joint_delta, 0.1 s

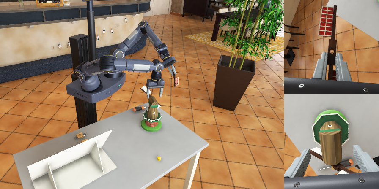R joints 8 57 49 71 122 -83 92, 561 -80 269, 0 0 -100, -72 -69 0, 80. L joints 53 36 65 106 108 -28 -44, 580 223 323, 66 -27 -70, -74 -14 -65, 15. Torso joints 580. Base. Camera 1037 -1208 1018, -38 76 -52, 88 48 5

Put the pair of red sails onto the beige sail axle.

R501499500503498504502500 L474460427552379592614486
